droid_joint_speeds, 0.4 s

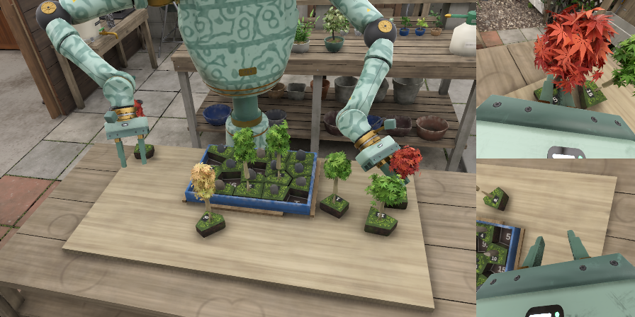R joints 81 77 -117 118 48 -50 -98, 405 -381 148, 50 0 -87, -1 -100 0, 46. L joints 56 33 -94 69 14 -71 -46, 610 319 95, 79 39 -47, 46 -89 4, 10. Torso joints 515. Base. Camera 1291 -157 794, -79 6 -62, 15 98 -9

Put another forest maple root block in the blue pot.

[0.00, 0.00, 0.00, 0.01, 0.00, 0.00, 0.00, 0.58, 0.10, 0.21, 0.04, 0.39, 0.09, -0.10, -0.15, 0.93, 0.000, 0.000, 0.000, 0.000]
